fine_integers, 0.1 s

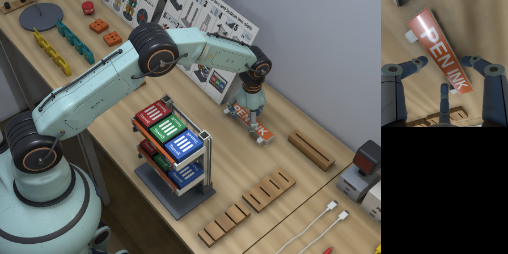R 603 -149 889, -1 -1 -100, 49 -87 0, 70, tips 0 -43 146, 37 21 146, -37 22 146. Base. Camera -137 -778 2062, 38 48 -79, 77 -63 -1
60322,-14917,88903,30323,8011,-233,6975,0,-4306,14619,3701,2138,14621,-3697,2161,14620,0,0,0

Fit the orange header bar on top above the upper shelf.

60324,-14918,87203,30312,8008,-219,6975,0,-4328,14623,3728,2147,14625,-3736,2102,14602,7,0,0
